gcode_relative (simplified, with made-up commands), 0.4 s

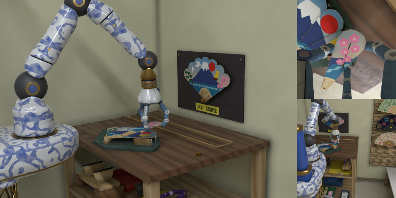R 470 -143 81, 4 2 -100, 10 -99 -1, 71, tips 0 -36 147, 41 25 146, -39 25 146. Base. Camera -391 -1358 473, 56 80 -19, 82 -58 -3

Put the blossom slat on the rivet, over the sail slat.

G91 G1 X-30.0 Y-29.3 Z-7.2 A1.7 B0.7 C-35.8 S56.1
